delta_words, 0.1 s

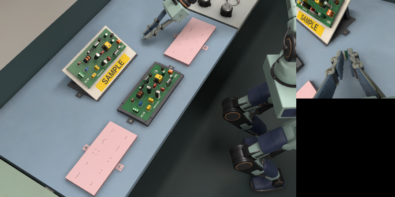R 3 1115 1143, -71 64 -29, -38 -1 93, 12. Base. Camera 1158, 0 81 59, 100 0 0

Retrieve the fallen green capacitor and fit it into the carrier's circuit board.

R right 3 up 11 near 2 tipaway 3 ccw 3 tipleft 1 close 5 B500500500
